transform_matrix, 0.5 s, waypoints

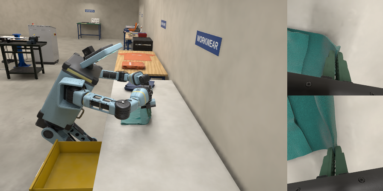R 584 -129 881, 19 0 -98, 98 -3 19, 4. L 598 124 882, 19 0 -98, 98 -2 19, 4. Base. Camera 368 -1464 1614, 11 91 -39, 99 -10 5
right matrix: 0.031 0.982 0.189 0.584 1.000 -0.030 -0.004 -0.129 0.002 0.189 -0.982 0.881; gripper: 0.004
left matrix: 0.014 0.983 0.185 0.598 1.000 -0.015 0.003 0.124 0.006 0.185 -0.983 0.882; gripper: 0.004
base: 0.000 0.000 0.000

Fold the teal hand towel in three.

right matrix: 0.032 0.943 0.331 0.534 0.999 -0.031 -0.009 -0.128 0.001 0.331 -0.944 0.902; gripper: 0.000
left matrix: 0.013 0.945 0.326 0.546 1.000 -0.014 -0.002 0.126 0.003 0.326 -0.945 0.903; gripper: 0.000
